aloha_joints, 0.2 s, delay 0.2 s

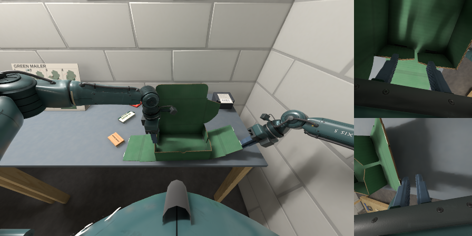R joints 78 75 -97 102 -68 54 -165, 431 -299 55, 11 51 -85, 3 -86 -51, 13. L joints 96 27 -109 95 93 -74 -24, 467 97 82, 1 1 -100, -100 1 -1, 57. Torso joints 374. Base. Head 0 42. Camera 112 -1 509, 74 0 -67, 0 -100 0
[1.679, 0.471, -1.903, 1.666, 1.630, -1.283, -0.411, 0.52, 1.356, 1.303, -1.690, 1.774, -1.191, 0.950, -2.880, 0.12, 0.374, 0.000, 0.000, 0.000, -0.001, 0.735]

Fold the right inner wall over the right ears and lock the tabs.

[1.668, 0.466, -1.908, 1.652, 1.630, -1.280, -0.418, 0.52, 1.484, 1.281, -1.727, 1.876, -1.291, 1.005, -2.687, 0.12, 0.374, 0.000, 0.000, 0.000, -0.001, 0.734]
